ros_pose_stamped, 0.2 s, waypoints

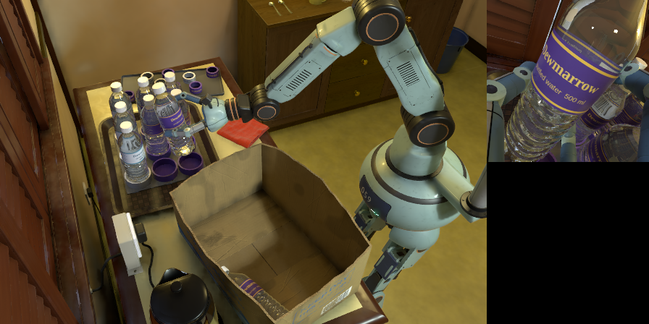R 634 -257 213, 92 -32 -21, -35 -93 -8, 75, tips 0 -43 152, 39 25 146, -40 24 146. Base. Camera 835 645 1021, -28 -62 -73, -91 41 0
pose: {position: {x: 0.6337, y: -0.2566, z: 0.2131}, orientation: {x: 0.760, y: -0.163, z: 0.624, w: 0.080}}
gripper: {position: 0.0752}
thumb: {thumb_x: 0.0000, thumb_y: -0.0435, thumb_z: 0.1522}
index: {index_x: 0.0389, index_y: 0.0251, index_z: 0.1461}
middle: {middle_x: -0.0402, middle_y: 0.0243, middle_z: 0.1455}
base: {forward: 0.0000, left: 0.0000, turn_left: 0.000}

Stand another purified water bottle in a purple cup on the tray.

pose: {position: {x: 0.6490, y: -0.2814, z: 0.1636}, orientation: {x: 0.699, y: -0.139, z: 0.688, w: 0.139}}
gripper: {position: 0.0602}
thumb: {thumb_x: 0.0000, thumb_y: -0.0229, thumb_z: 0.1493}
index: {index_x: 0.0371, index_y: 0.0101, index_z: 0.1444}
middle: {middle_x: -0.0350, middle_y: 0.0090, middle_z: 0.1433}
